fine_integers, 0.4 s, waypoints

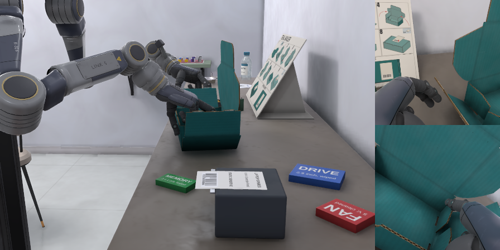R 500 -102 55, 10 11 -99, 98 16 11, 96, tips 24 21 127, 24 133 108, 6 138 114, -10 40 66, -22 39 60. L 495 215 83, 15 -62 -77, -99 -7 -14, 70, tips 15 -4 124, 24 -89 125, 7 -90 125, -10 -41 66, -21 -39 59. Base. Camera 591 -1119 342, -8 96 -26, 100 8 -1
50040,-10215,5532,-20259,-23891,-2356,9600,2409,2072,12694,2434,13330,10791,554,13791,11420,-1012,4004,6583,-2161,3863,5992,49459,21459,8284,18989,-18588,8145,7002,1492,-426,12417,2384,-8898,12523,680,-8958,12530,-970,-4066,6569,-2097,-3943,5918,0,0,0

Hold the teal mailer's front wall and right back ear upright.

50008,-10233,5198,-20170,-23749,-2057,8453,2368,2336,12587,2446,13509,10573,544,12737,12062,-1017,4000,6584,-2133,3862,5994,49629,20527,7458,18982,-18595,8128,6963,1497,-426,12418,2381,-8918,12522,677,-8978,12532,-967,-4051,6509,-2072,-3946,5932,2,2,2
